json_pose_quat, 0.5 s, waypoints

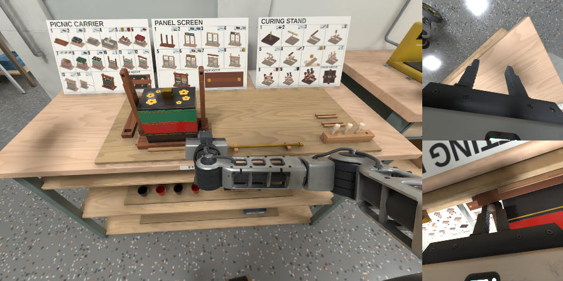R 531 -63 46, 94 -7 -35, 10 99 7, 13. L 518 490 133, 0 0 -100, 87 50 0, 52. Base. Head -10 46. Camera 119 -14 447, 68 -12 -72, -17 -98 0
{"right": {"position": [0.531, -0.063, 0.046], "rotation": [0.572, 0.062, 0.818, -0.002], "gripper": 0.013}, "left": {"position": [0.518, 0.490, 0.133], "rotation": [0.002, -0.499, -0.867, 0.001], "gripper": 0.052}, "base": [0.000, 0.000, 0.000], "head": [-0.175, 0.803]}

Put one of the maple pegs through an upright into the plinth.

{"right": {"position": [0.530, -0.063, 0.046], "gripper": 0.028}, "left": {"position": [0.518, 0.490, 0.134]}, "head": [-0.176, 0.804]}
